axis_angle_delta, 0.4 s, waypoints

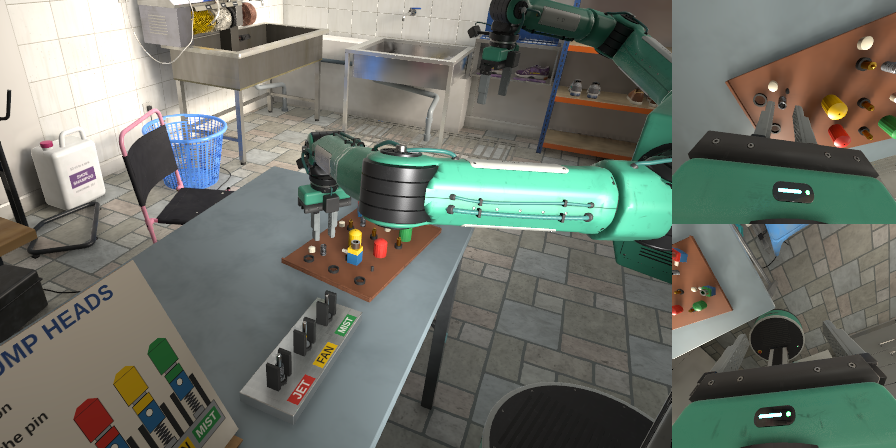R 549 -171 317, 0 0 -100, 0 -100 0, 110. L 669 339 64, 0 0 -100, -40 -92 0, 28. Camera 30 1045 642, 56 -66 -50, -75 -66 3

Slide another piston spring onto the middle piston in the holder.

right position: 0.0 0.0 0.0; rotation: 0.29 -0.95 0.12 0.1
left position: -0.4 0.5 -3.4
